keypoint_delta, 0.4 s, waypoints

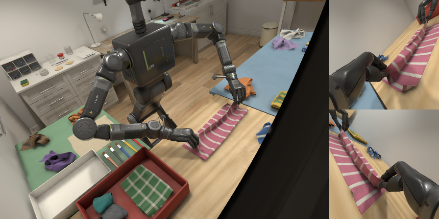R 23 762 619, 51 86 -8, 85 -52 -13, 0, tips 15 40 125, 22 52 126, 5 52 126, -13 47 122, -28 49 110. L 303 762 885, 5 85 -52, -7 52 85, 0, tips 15 -44 124, 23 -53 126, 4 -51 126, -12 -47 121, -28 -49 110. Base. Camera 1619, -11 64 76, 99 17 0

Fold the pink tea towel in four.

R479529517515491498513489498t502524490i498486494m500493497r500500500l500500500 L488531521500491485500489487t503480491i497514494m501507497r500500500l500500500 B500500500
